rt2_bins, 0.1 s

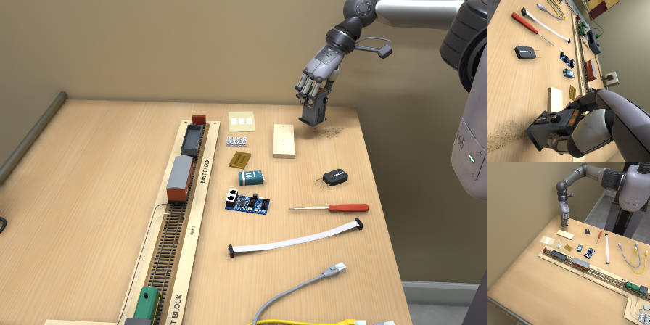R 281 -372 89, 13 -12 -98, 69 73 0, 33, tips 14 14 104, 18 59 105, 3 59 105, -11 58 102. Camera 406 530 581, 3 -81 -59, -100 -3 0

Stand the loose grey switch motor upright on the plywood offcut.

0 131 132 128 128 128 141 199 128 128 128 128 128 128 128 128 128 128 128 128
